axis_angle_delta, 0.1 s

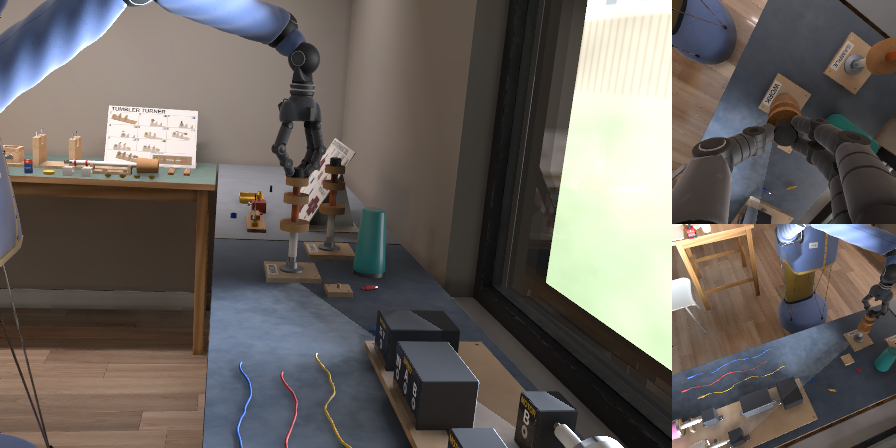R 870 -58 277, 0 0 -100, 88 47 0, 19, tips 0 -22 176, 15 19 177, -15 20 178. Base. Camera 684 -1747 529, 17 96 -22, 99 -15 7

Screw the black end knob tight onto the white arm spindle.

position: 0.1 -0.2 0.3; rotation: -0.13 -0.09 -0.99 0.9; gripper: 0.7; thumb: 0.0 0.0 0.0
base: 0.0 0.0 0.0
